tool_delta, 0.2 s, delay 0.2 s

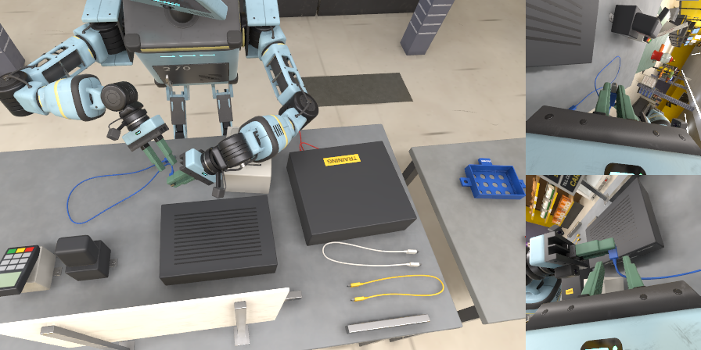R -226 795 513, 53 63 -57, -80 58 -11, 34. L -202 814 469, -81 58 -11, -58 -81 -7, 12. Base. Camera 1012, 4 85 52, 100 -5 0

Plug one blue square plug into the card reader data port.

R502501517501499499500 L500500500500500500488 B500500500
